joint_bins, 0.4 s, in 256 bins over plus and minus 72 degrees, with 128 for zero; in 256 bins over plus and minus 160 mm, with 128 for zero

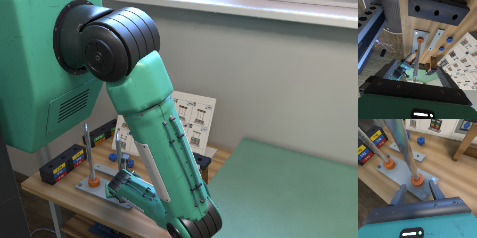R joints 4 21 -66 90 -19 -33 -135, 372 28 58, 54 46 -70, 64 -77 -1, 62. L joints -13 37 4 109 77 -89 99, 389 319 255, 0 -64 -77, 100 -1 0, 110. Torso joints 913. Base. Camera -443 -647 920, 77 42 -48, 48 -88 -1

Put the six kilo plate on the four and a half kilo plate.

131 131 127 137 142 122 123 176 128 129 126 129 123 131 118 185 129 128 128 128
